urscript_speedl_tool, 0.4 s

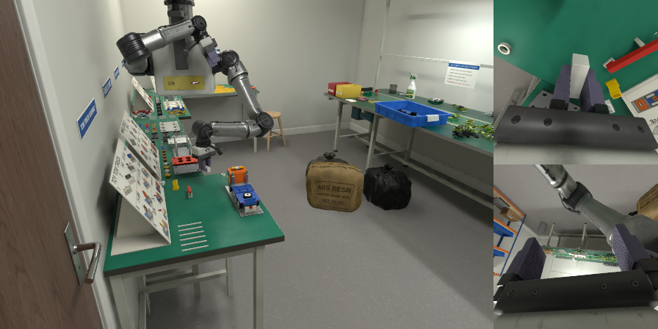R -154 142 1527, 43 89 -14, -20 25 95, 94. L -197 573 1299, 0 100 0, -70 -1 -72, 17. Base. Camera 674, 0 40 92, 100 1 0

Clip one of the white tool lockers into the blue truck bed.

speedl(in_tool([0.000, 0.000, 0.000, 0.00, 0.00, 0.00]), a=5) # right
rq_move(0) # right
speedl(in_tool([0.141, -0.004, -0.184, 0.00, 0.00, 0.36]), a=5) # left
rq_move(255) # left
set_base([0.000, 0.000, 0.000])
